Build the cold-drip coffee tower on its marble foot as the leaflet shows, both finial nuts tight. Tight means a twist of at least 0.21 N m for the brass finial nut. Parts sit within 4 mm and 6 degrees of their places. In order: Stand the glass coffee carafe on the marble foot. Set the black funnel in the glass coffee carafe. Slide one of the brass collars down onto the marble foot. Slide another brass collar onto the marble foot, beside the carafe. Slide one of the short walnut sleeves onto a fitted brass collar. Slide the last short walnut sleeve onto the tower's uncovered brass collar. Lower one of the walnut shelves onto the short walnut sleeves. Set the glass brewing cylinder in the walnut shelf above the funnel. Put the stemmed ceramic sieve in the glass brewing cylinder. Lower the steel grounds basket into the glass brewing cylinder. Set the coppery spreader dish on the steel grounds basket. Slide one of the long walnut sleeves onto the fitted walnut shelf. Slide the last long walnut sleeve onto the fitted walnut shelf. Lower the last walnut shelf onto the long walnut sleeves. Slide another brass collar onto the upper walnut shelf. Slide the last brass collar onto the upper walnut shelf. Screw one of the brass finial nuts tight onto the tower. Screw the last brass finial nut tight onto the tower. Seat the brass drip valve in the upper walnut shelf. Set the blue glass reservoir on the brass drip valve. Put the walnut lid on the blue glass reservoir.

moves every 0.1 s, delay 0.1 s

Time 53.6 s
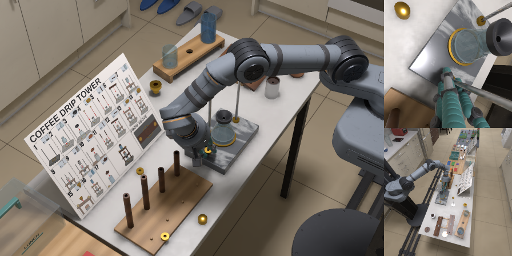C548 R514832522531588535558453567023e536730510

R499500501
hold
R500500501
hold
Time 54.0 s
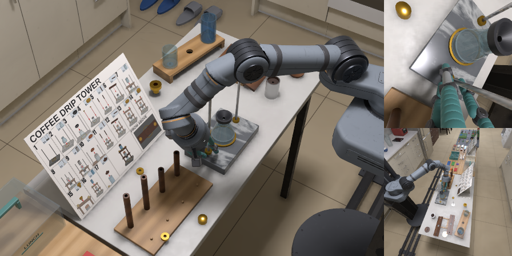C548 R514832522530588535558453567038e536731510

hold
hold
R498496498
R495490495
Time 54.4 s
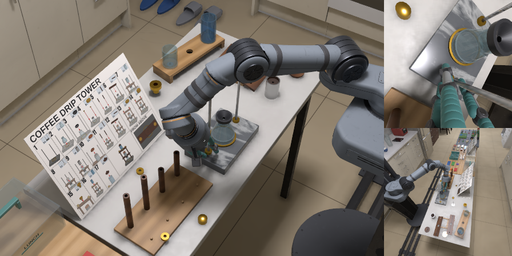C548 R514832523530588535558453567038e536730510

R492481491
R490475488
R489469487499500501500
R487467487497500503500
